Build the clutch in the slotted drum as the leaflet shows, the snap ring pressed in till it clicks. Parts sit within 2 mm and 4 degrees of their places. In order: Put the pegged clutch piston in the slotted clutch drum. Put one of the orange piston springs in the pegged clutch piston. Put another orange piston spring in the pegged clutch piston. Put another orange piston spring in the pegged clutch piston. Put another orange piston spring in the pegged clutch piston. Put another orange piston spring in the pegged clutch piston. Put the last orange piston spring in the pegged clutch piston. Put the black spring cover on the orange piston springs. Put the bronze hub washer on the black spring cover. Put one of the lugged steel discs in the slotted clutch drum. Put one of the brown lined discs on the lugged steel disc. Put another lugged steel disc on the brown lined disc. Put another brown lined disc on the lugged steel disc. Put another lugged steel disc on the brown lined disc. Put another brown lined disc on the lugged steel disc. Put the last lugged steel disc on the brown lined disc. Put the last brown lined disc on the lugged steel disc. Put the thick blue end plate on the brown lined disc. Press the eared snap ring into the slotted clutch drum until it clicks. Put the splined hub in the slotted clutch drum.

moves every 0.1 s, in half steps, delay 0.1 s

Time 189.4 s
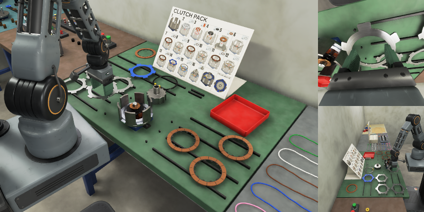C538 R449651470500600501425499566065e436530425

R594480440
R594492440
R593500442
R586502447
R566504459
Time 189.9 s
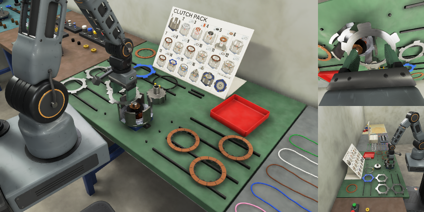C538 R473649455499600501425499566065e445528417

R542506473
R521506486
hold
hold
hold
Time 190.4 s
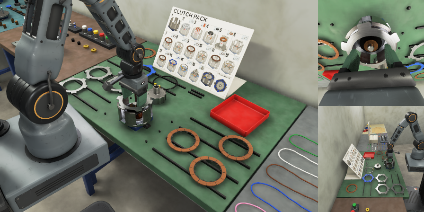C538 R479650451500600500425500566065e447529416

R500502500
R500506500500502500500
R500508500
R500510500
R500510500
R502510501
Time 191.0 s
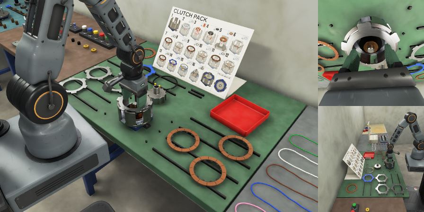C538 R479652451500600500426500567065e449530417

R500510500
R500510500
R500510500
R500510500
R500512500
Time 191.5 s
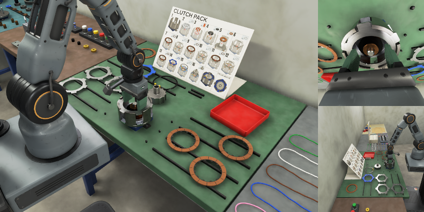C538 R479655451500600500426500567065e451531419

R500512500
R500510500
R501510498
R501508498
hold
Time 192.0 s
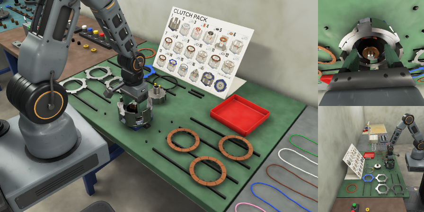C538 R479658451500600500426500567065e452533421

hold
R500498500500500500490
hold
hold
hold
hold
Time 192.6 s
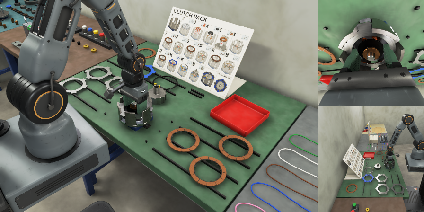C538 R479658451500600500426500567055e452533421

hold
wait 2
R500480500
R504458497500500500487
R519446486
R541450470500498500500
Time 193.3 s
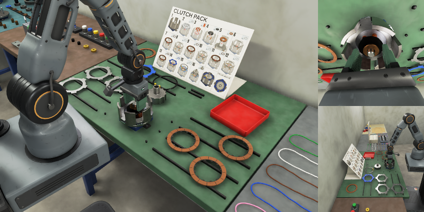C538 R479652451500600501426500567055e449529416

R568472455
R585498444500496500500
R593516439498496499500
R593524439498496499500
R590534440498496499500
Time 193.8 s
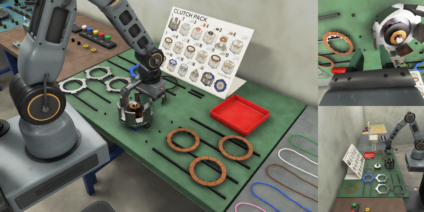C538 R499649438500600501424499565042e458531410

R587544441498496499500
R583548445
R575544450498498499500
R558534461
R539524474501498498500
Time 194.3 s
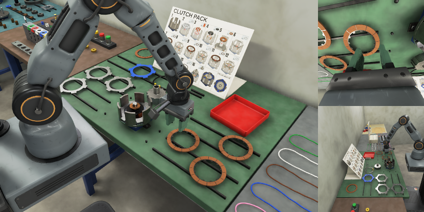C538 R520660423499600500422499563042e474541407

R520512488
hold
hold
hold
hold
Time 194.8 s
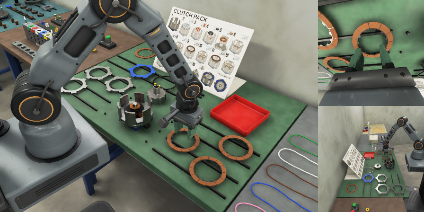C538 R524662421500600500422500562042e476542406

R496520503
R493538505498502499500
R494542503
R496532503
R500520500
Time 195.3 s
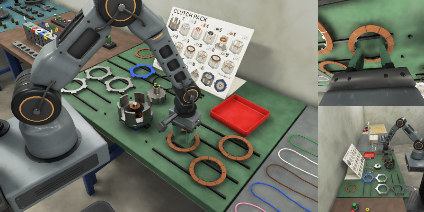C538 R522669422500600500422500563042e480547408

R500512500500500500520
hold
R500502500
hold
hold
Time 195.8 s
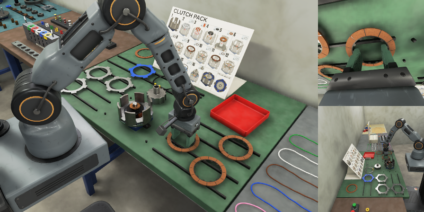C538 R522671422500600500422501563055e481548409

R500502500
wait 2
R497482501
R494462503
R474442518
R453434531500502500500
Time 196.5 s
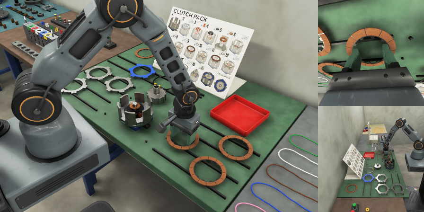C538 R521666422500600500422501563056e476543408

R436430542
R428434547502502501500
R421448553501502503500
R416464557499504502500
R413482559
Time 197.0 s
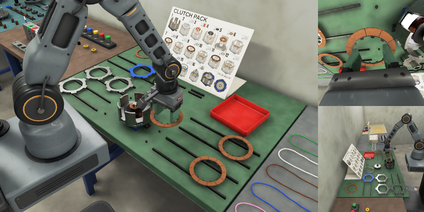C538 R504650434500600500424500565056e458531410

R410494560502504501500
R414500558
R420502554
R441506541500502500500
R461508526
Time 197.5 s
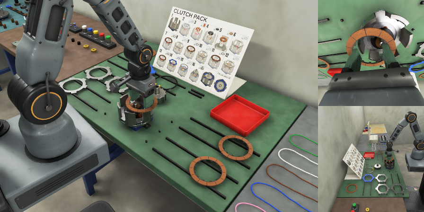C538 R482648449501600500425501566056e448528415

R482506513
hold
hold
hold
R500502500
R500506500
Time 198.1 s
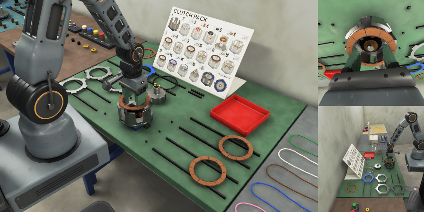C538 R479649451501600500426501567056e447529416

R501510498
R501510498
R500510500
R500512500
R502512501
